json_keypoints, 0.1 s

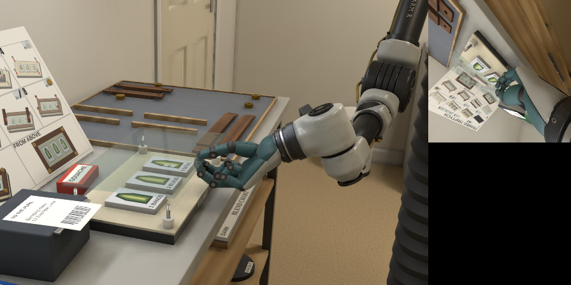R 533 -465 90, 33 -93 16, -1 -17 -99, 0, tips 16 49 121, 23 62 124, 5 62 123, -10 43 56, -22 41 51. Base. Camera 1292 -83 434, -84 -40 -35, -44 90 3
{"arm": {"points": [493.2, -353.8, 71.5, 533.3, -463.7, 100.1, 533.1, -467.1, 80.4], "thumb": [15.9, 49.5, 121.0], "index": [22.7, 62.5, 123.9], "middle": [4.9, 61.7, 123.3], "ring": [-10.0, 43.2, 55.5], "little": [-21.8, 41.4, 51.1]}, "base": [0.0, 0.0, 0.000]}

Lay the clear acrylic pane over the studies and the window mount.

{"arm": {"points": [492.9, -353.7, 68.5, 533.0, -463.5, 97.5, 532.9, -466.9, 77.8], "thumb": [19.0, 79.6, 100.1], "index": [21.0, 46.5, 117.9], "middle": [5.0, 47.7, 117.3], "ring": [-10.1, 43.5, 55.3], "little": [-21.4, 41.4, 51.1]}, "base": [0.0, 0.1, 0.000]}
